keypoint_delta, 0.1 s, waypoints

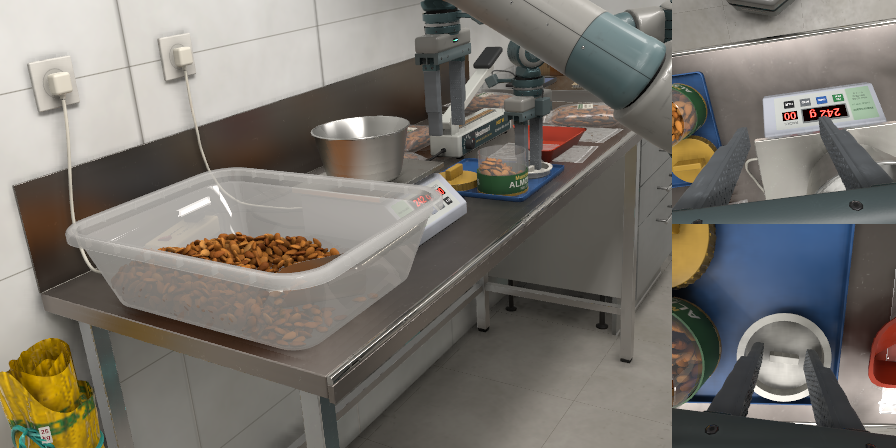R 388 489 1657, 0 100 0, 68 0 73, 46. L 176 311 1392, 0 100 0, -58 0 -82, 79. Base. Camera 508, -3 33 94, 99 10 0

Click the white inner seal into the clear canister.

R501497500529500534467500467 L500500500 B500500500
